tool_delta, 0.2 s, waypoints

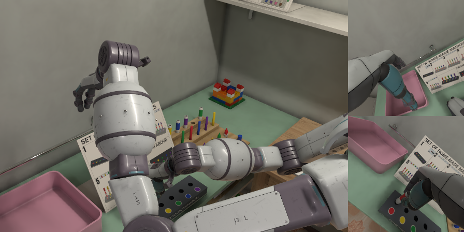R -31 928 913, -1 100 2, -84 -2 55, 5, tips 22 40 153, 24 75 155, 9 55 79. L -192 585 908, 0 100 0, 77 0 -64, 119, tips 22 14 152, 30 -130 154, 6 -130 154. Base. Camera 1050, 3 54 84, 100 -6 0

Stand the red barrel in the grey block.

R501500504500500500495t501508498i501491498m500500500 L500500501 B500500500
